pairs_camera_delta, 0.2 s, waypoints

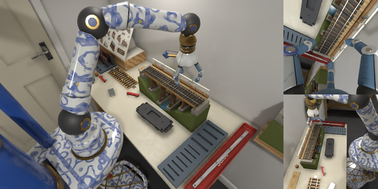R 202 -77 759, 14 67 73, 77 -53 35, 86, tips 0 -51 146, 44 25 147, -44 25 147. Base. Camera 778, -10 -70 -71

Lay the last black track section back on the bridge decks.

position x=-31 y=-6 z=-39 rotation rx=-0.1 ry=-0.2 rz=+0.1 grip=+30 thumb thumb_x=+0 thumb_y=-17 thumb_z=+0 index index_x=+15 index_y=+9 index_z=+0 middle middle_x=-15 middle_y=+9 middle_z=+0 | base forward=+0 left=+0 turn_left=+0.0
